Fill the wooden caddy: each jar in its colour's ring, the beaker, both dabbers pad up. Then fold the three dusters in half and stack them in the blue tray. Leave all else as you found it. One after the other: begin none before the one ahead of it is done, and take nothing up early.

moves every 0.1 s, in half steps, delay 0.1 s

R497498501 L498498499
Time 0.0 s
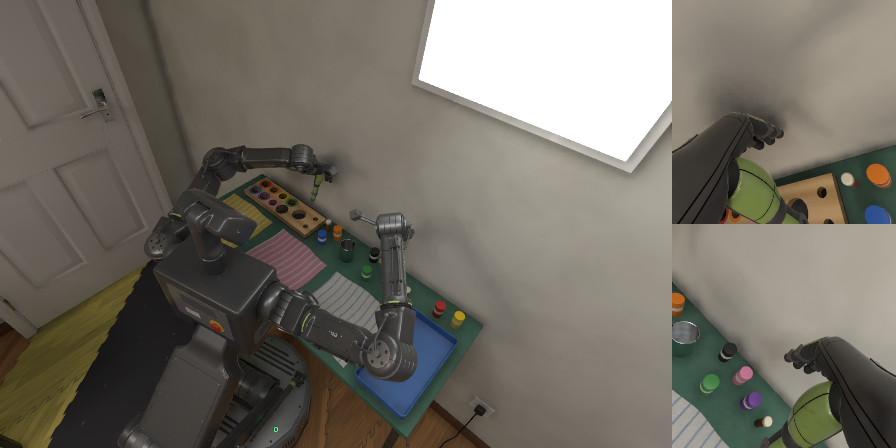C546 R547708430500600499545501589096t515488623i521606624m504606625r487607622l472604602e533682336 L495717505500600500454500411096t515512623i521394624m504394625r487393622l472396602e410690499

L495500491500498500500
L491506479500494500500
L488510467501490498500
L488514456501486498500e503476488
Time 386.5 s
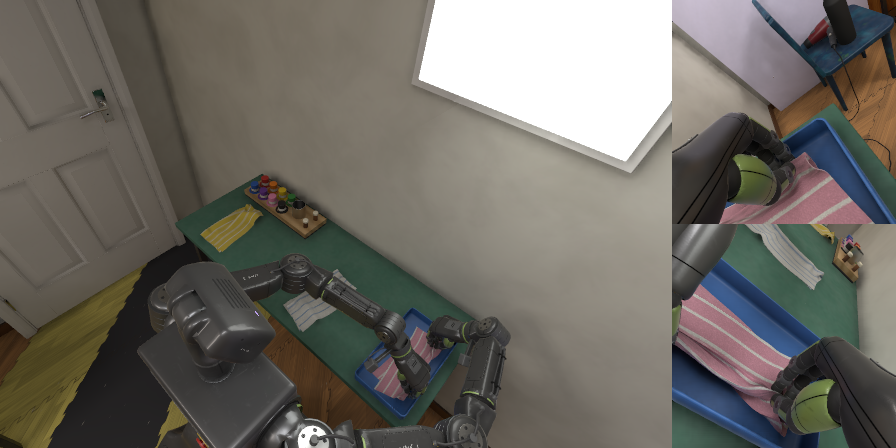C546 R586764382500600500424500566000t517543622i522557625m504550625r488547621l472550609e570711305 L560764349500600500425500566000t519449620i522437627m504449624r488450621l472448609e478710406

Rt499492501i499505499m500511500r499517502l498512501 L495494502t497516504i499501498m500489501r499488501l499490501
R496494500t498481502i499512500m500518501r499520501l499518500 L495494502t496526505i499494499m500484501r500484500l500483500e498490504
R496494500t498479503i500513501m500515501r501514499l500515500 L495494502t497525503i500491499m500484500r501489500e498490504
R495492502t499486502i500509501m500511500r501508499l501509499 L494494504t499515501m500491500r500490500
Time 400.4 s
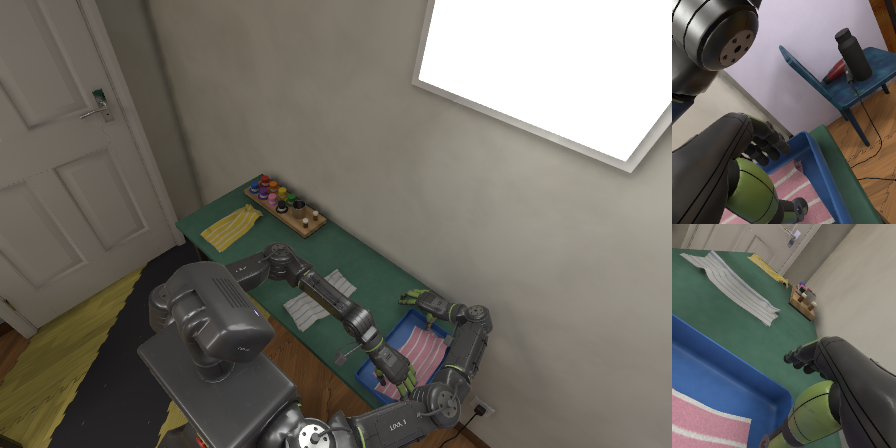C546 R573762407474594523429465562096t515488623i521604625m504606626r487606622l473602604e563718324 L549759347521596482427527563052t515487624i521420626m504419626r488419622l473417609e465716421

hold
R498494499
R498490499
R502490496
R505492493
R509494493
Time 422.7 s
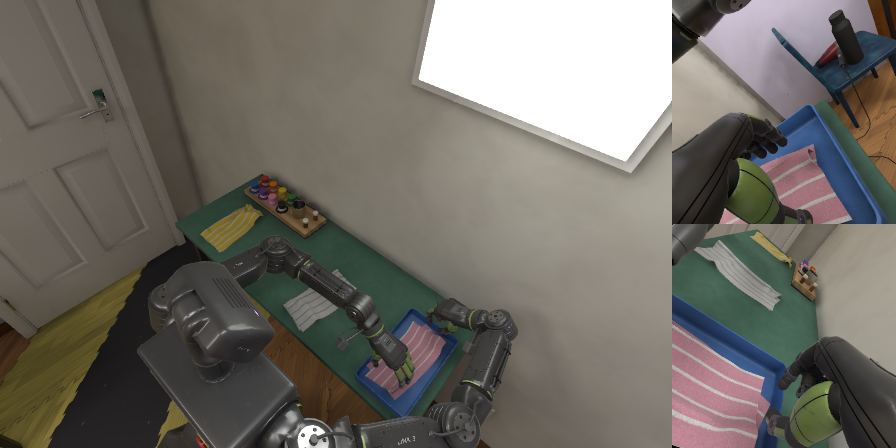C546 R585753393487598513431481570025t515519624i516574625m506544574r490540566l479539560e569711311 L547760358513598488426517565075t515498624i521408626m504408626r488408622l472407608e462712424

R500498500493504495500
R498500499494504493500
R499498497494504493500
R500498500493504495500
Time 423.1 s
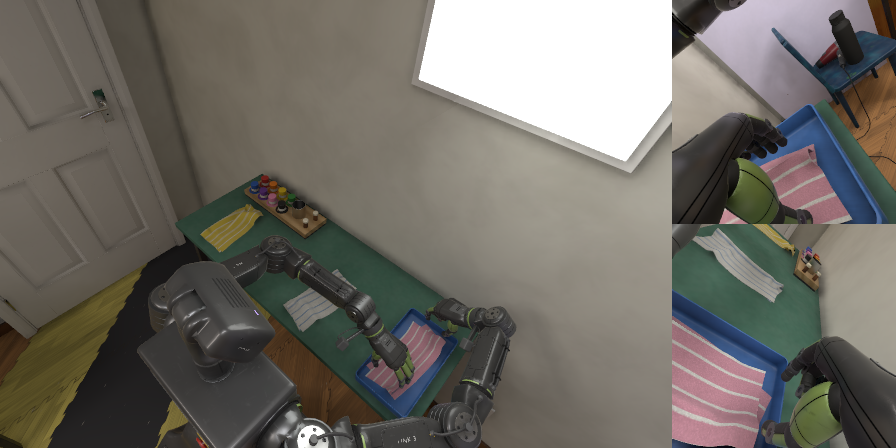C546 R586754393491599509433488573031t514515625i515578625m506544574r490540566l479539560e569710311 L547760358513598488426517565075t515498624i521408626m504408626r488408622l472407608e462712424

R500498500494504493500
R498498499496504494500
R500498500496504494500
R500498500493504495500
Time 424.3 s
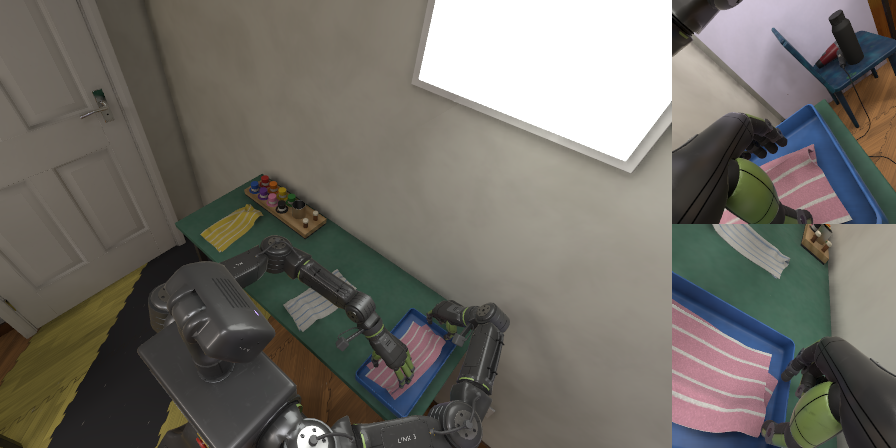C546 R588759393500600500437500578031t514515625i515578625m506544574r490540566l479539560e569710312 L547760358513598488426517565075t515498624i521408626m504408626r488408622l472407608e462712424

hold
hold
R498498499
hold
R496500498
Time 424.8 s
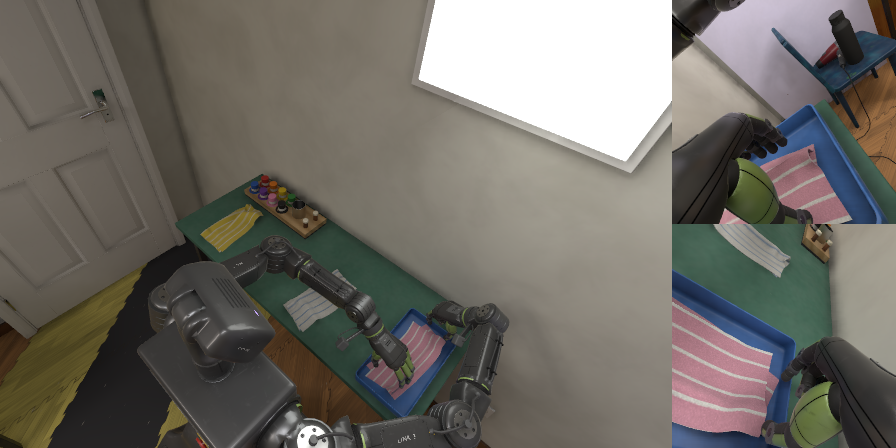C546 R588759393500600500437500578031t514515625i515578625m506544574r490540566l479539560e569711312 L547760358513598488426517565075t515498624i521408626m504408626r488408622l472407608e462712424

R496502498500502500500
R498506499500504500500
R497510501500504500500
R497512501500504500500
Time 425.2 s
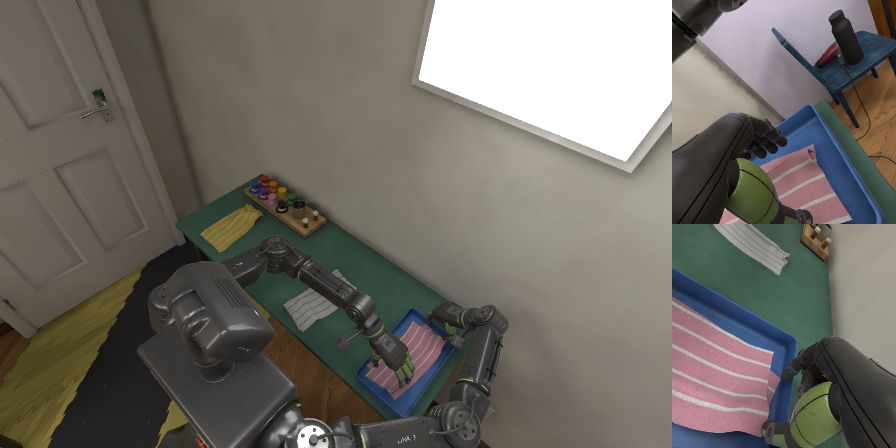C546 R588761393500600500439500579031t514515625i515578625m506544574r490540566l479539560e569711311 L547760358513598488426517565075t515498624i521408626m504408626r488408622l472407608e462712424

R497514501e499500502
R498514499
R498510499
R496510500
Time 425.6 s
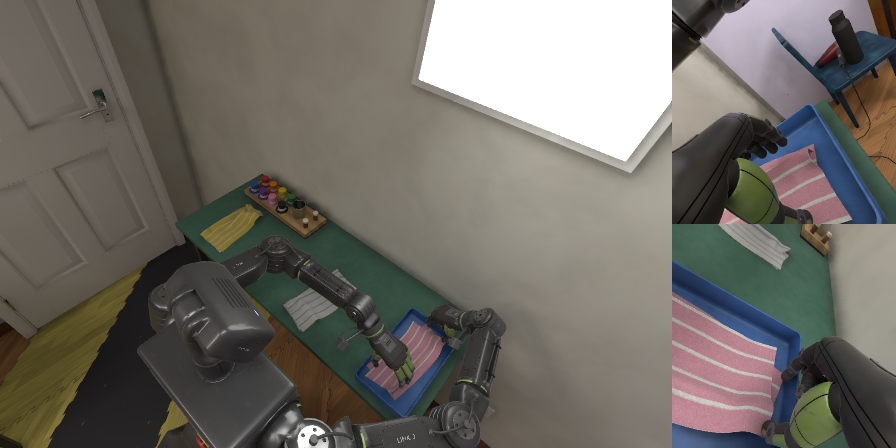C546 R588764393500600500440500580031t514515625i515578625m506544574r490540566l479539560e568712311 L547760358513598488426517565075t515498624i521408626m504408626r488408622l472407608e462712424

R496508500
R498504499
hold
hold
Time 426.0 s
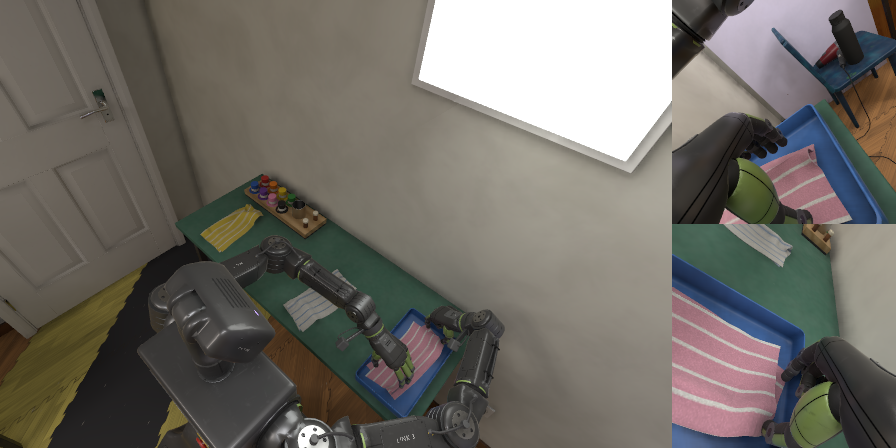C546 R588766393500600500440500580031t514515625i515578625m506544574r490540566l479539560e568713312 L547760358513598488426517565075t515498624i521408626m504408626r488408622l472407608e462712424

hold
R496498498
R496500498
R498504499
R498504499
R497504501
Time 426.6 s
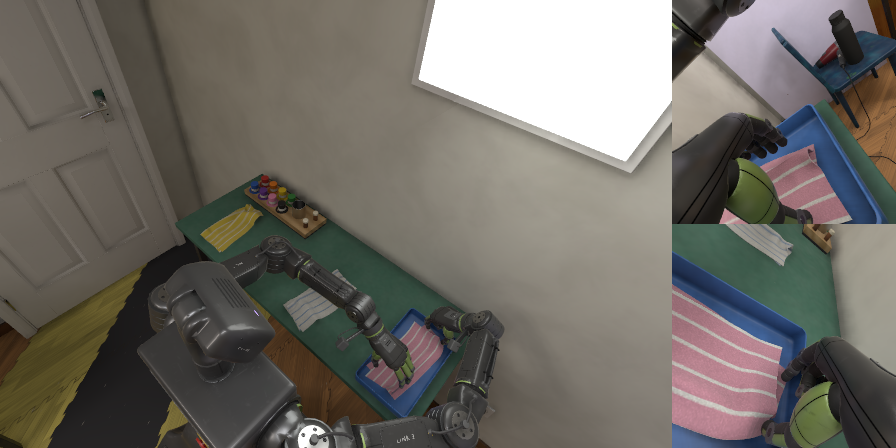C546 R588767393500600500440500580031t515515625i515578625m506544574r490540566l479539560e568713312 L547759358513598488426517565075t515498624i521408626m504408626r488408622l472407608e462712424

R497504501t501500500
R496504498
hold
R498506499
hold
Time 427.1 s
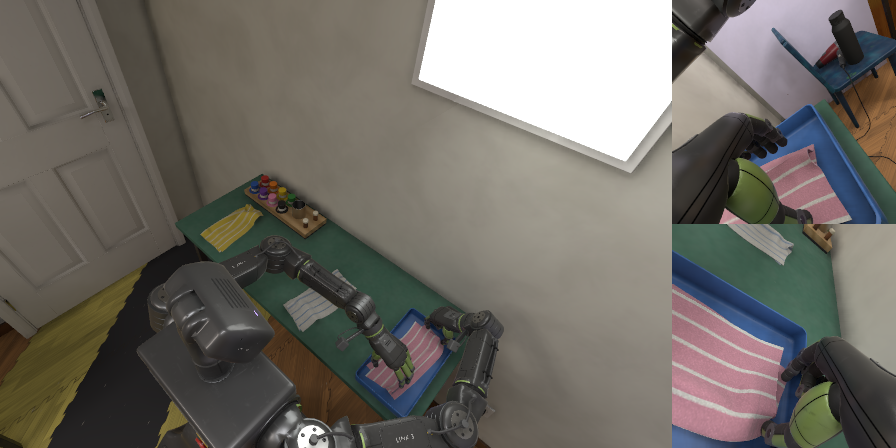C546 R588767393500600500440500580032t515515624i515578625m506544574r490540566l479539560e568713312 L547759358513598488426517565075t515498624i521408626m504408626r488408622l472407608e462712424

hold
hold
R496504498500502500500t500498500i500502500
R496504498499502497500
R496504498497500497500i500502500
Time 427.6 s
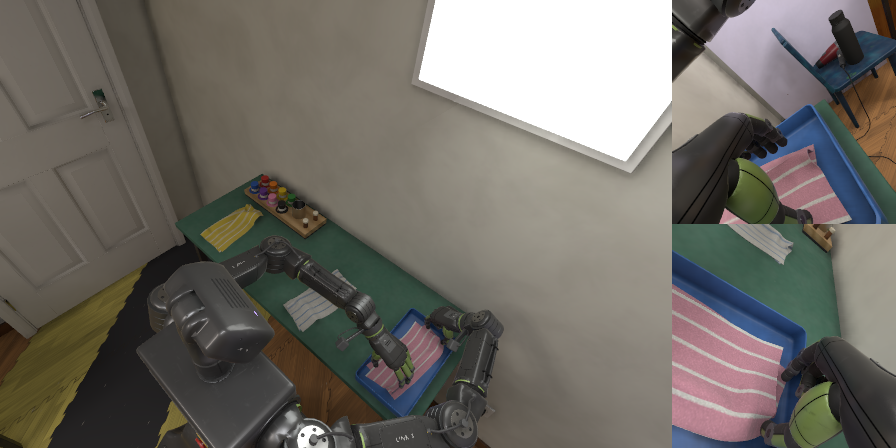C546 R588767393501600500440501580033t515514624i515579625m506544574r490540566l479539560e568713312 L547760358513598488426517565075t515498624i521408626m504408626r488408622l472407608e462712424

R497504497t500498500
hold
hold
R496504498i500501501
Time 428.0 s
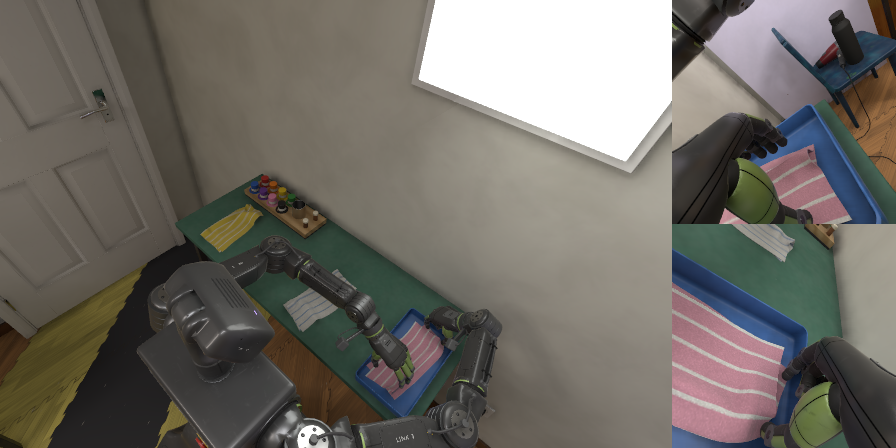C546 R588767393502600499440502580034t515513624i515580625m506544574r490540566l479539560e568713312 L547759358513598488426517565075t515498624i521408626m504408626r488408622l472407608e462712424

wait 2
Ri500502500
hold
Rt500498500i501504500
R498506499500500500500t500497500i501505500
Rt500495500i501508500
R494506498t500495500
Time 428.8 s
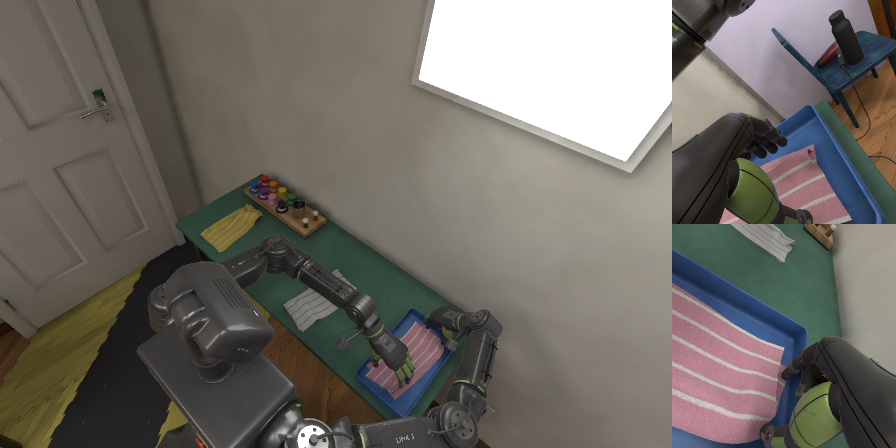C546 R588767393502600500440501580037t515511624i515582625m506544574r490540566l479539560e568713312 L547759358513598488426517565075t515498624i521408626m504408626r488408622l472407608e462712424

R494506500t500493500i500508499
Rt501494500i500507499
R494506500t501493500i500508500
R494506500499500502500t501494500i500505500
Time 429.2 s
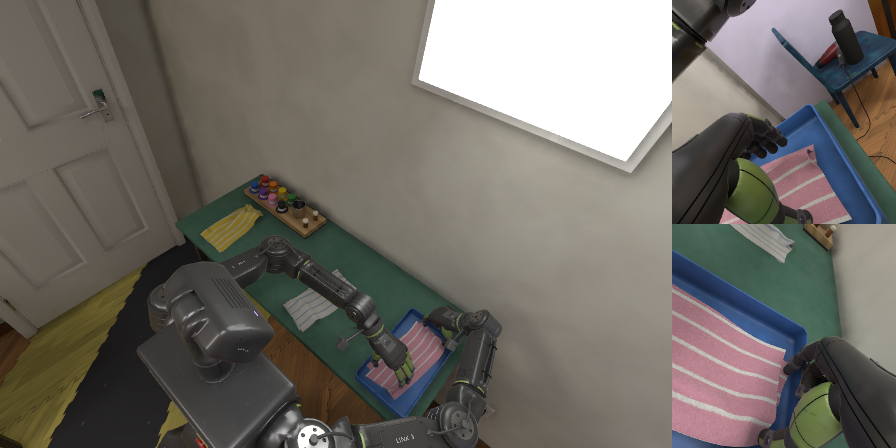C546 R588767394502600499440502580047t515505624i515590625m506544574r490540566l479539560e568713312 L547759358513598488426517565075t515498624i521408626m504408626r488408622l472407608e462712424

Rt501493500i500505500
R494506500
R494506500t501494500i500505500
Ri500503500
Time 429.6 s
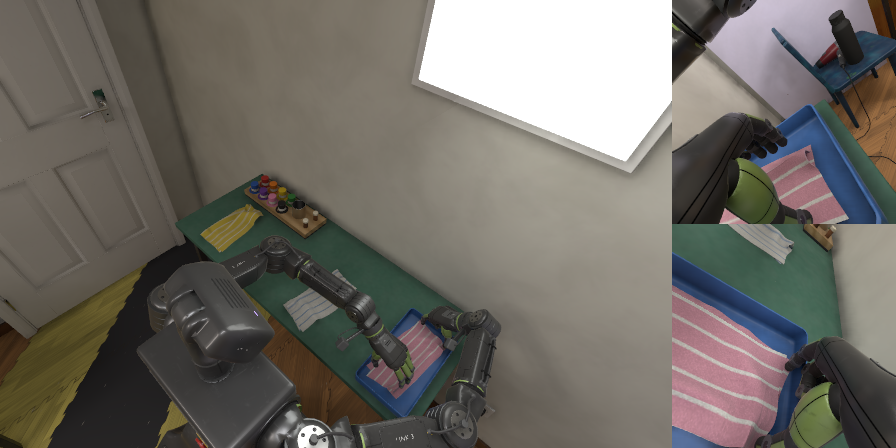C546 R587767394501600499440501580057t515498624i515595625m506544574r490540566l479539560e568714312 L547759358513598488426517565075t515498624i521408626m504408626r488408622l472407608e462712424

R494506500t501496500i500504500
hold
R494506500t500496499i500504499
R494506500t500497499
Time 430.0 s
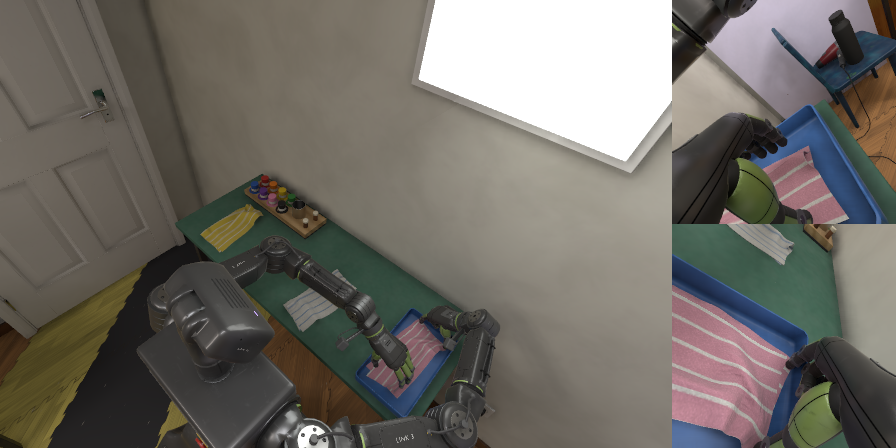C546 R587767394501600500440501580062t515494624i515599625m506544574r490540566l479539560e568714312 L547759358513598488426517565075t515498624i521408626m504408626r488408622l472407608e462712424

R494506500t500496499i500505499
R494506500
R494506500
Rt501499500
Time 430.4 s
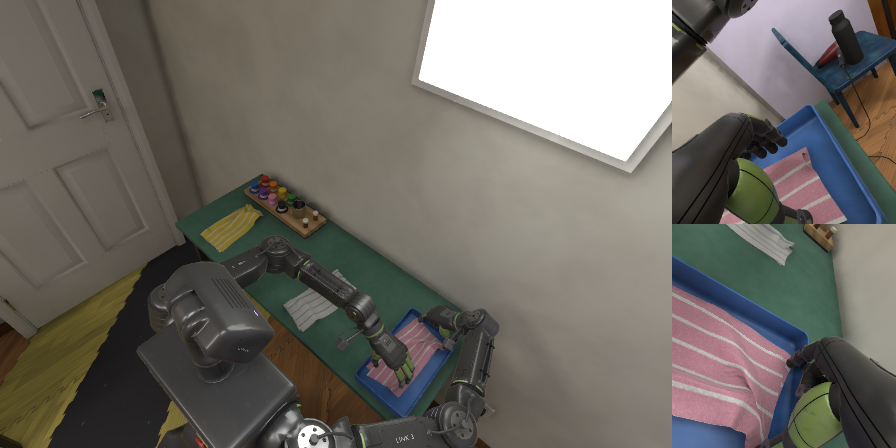C546 R586768394501600500440501580066t515492623i515601625m506544574r490540566l479539560e568714312 L547759358513598488426517565075t515498624i521408626m504408626r488408622l472407608e462712424

Ri501502500
Rt501500501
Rt501501501i501501500
Rt500501501
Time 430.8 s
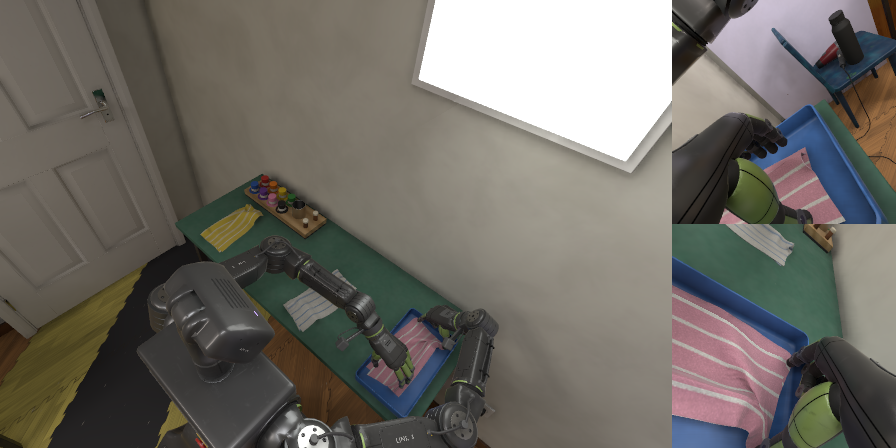C546 R586767395501600500440501580066t515492624i515601625m506544574r490540566l479539560e568714312 L547759358513598488426517565075t515498624i521408626m504408626r488408622l472407608e462712424

Rt500507501i500495501m500500499
Rt500517502i500485503m500500497r500500498l500500498
R496504498t501528502i501473503r500500497l501500497 L498496499
R497500497t501526501i501474503m500500497 L498494499
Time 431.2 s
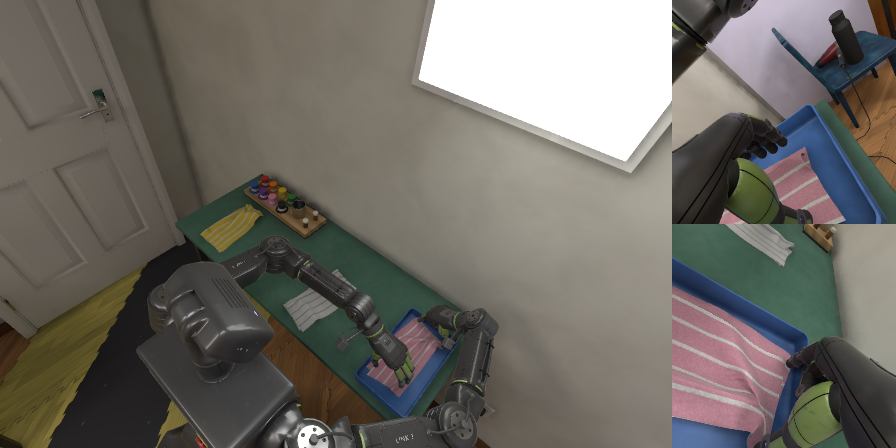C546 R586767395501600500440501580054t515501626i515595627m506544572r490540565l479539559e568714312 L547759358513598488426517565075t515498624i521408626m504408626r488408622l472407608e462712424

R497496497t501511500i501488501m500500497r500500497l501501497 L498492499
R497490497t500496499i500502499m500500497r500500497 L498488499
R497482497t499502497i500496496m500500497l500500498 L498486499
R498472499t499502498i500497497m500500497r500500497l500500498 L497484501
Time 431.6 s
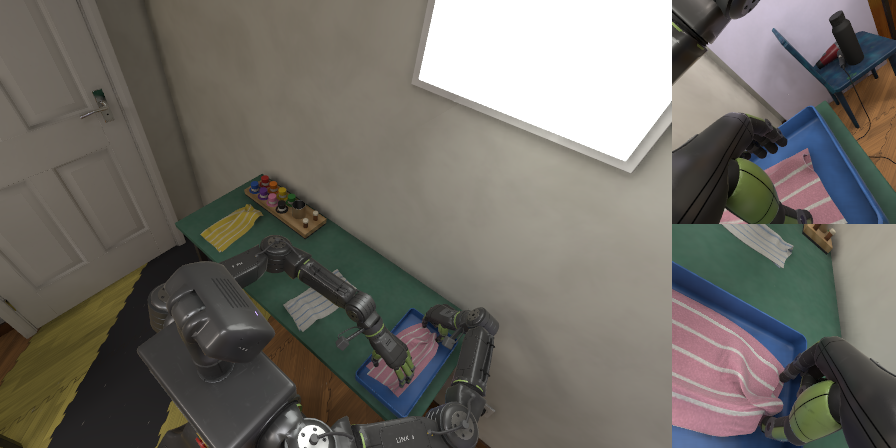C546 R586766394501600499440501580032t516515626i516580628m506544569r490540561l479540555e568713311 L547758358513598488426517565075t515498624i521408626m504408626r488408622l472407608e463711424

R497466501t499488499i499511498m500500506r500500504l500499504 L496482500
R496464500t500475500i500524500m500500506 L496480500
R496470498i500521500m500500506 L496482498
R498482499r500500502
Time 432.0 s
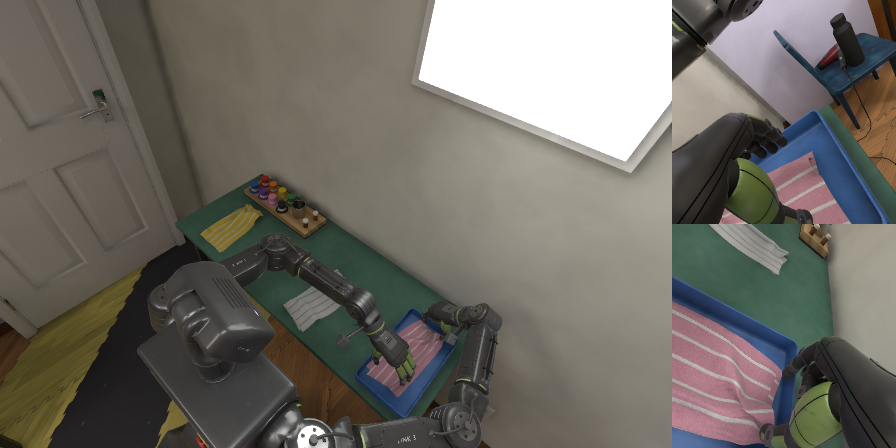C546 R586759394501600499440501580053t515501625i515594626m506543573r490540564l479539558e569710310 L547754358513598488426517565075t515498624i521408626m504408626r488408622l472407608e463709425

Rl500500501 L498496499
Rr500500501
hold
hold
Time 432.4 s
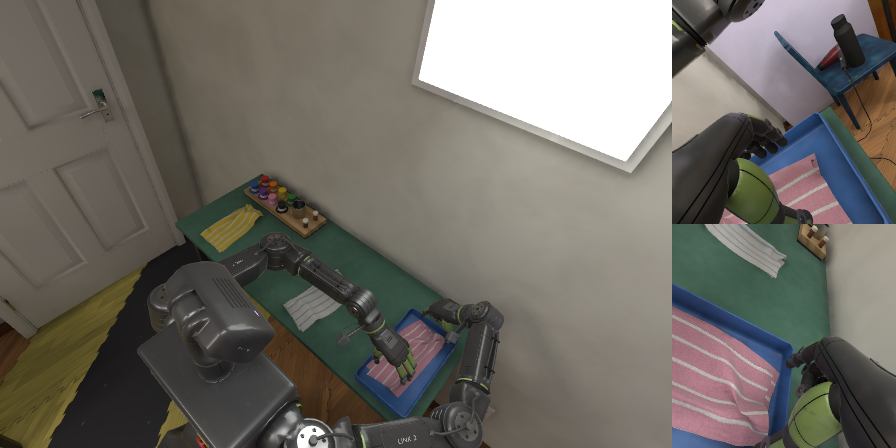C546 R586758394501600499440501580063t515494624i515599626m506543574r490540566l479539560e569710311 L547754358513598488426517565075t515498624i521408626m504408626r488408622l472407608e463709425

Ri500501500m500500501
Rt500498500i502502500m499501514r499500503l500500502
Rt500496499i504504499m498515536r499500526l502496514
Rt500495499i505505499m498547547r496531552l499512540
Rt500496499m499559535r495556551l494545545
Rm500546514r498564526l492566525
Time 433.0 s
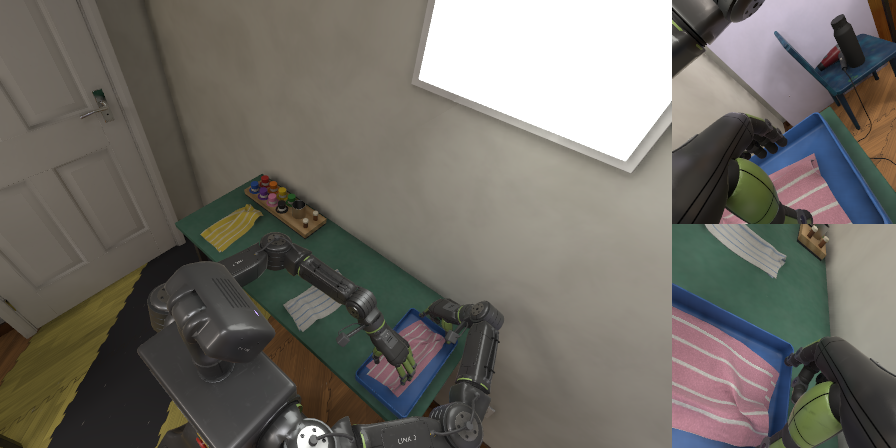C546 R586758394501600499440501580083t515489623i520603625m504571620r488552609l479541590e569710311 L547754358513598488426517565075t515498624i521408626m504408626r488408622l472407608e463709425

Rm500522501r501535504l492553502
Rm500507499r502517498l499523495
Rt500501500i500499500m500501499r501504499l500504499 Lt500499500m500501500l500501500
R496490500t500511501i500488501m500489499r500490499l502491504 L492494503t500488500i500511500m500511500r500511500l500511501
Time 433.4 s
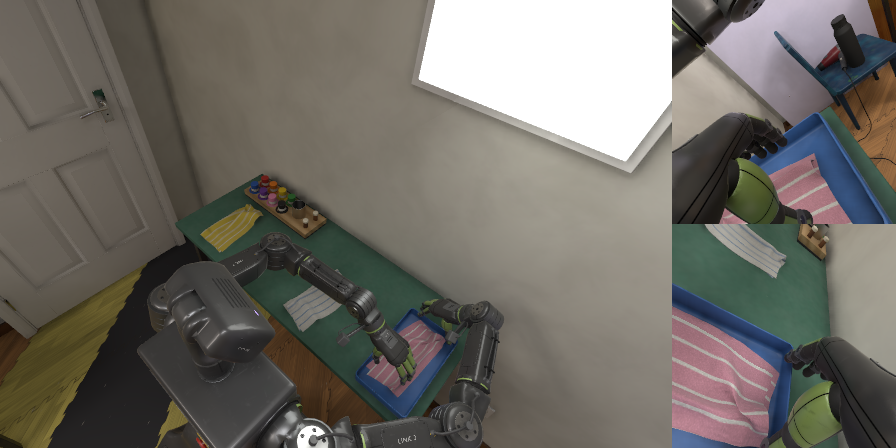C546 R586758394501600499440501580096t515489623i521605625m504605625r488605622l472602604e569710311 L547754358513598488426517565075t515498624i521408626m504409626r488408622l472407608e463709425

R490480502t500516501i500488501m500488500r500489500 L485486509l500508501
R485470505t500514501i501490500m500488500r500489500l500492504 L480480516t500496500i500509500m500505500l500507501
R482464506t500512500i501491499m500488500r500488500l500489502 L474476520t500497500m500503500
R473460512t500506500i500490500m500488500r500489500 L468476524t500491499i500504499m500503499
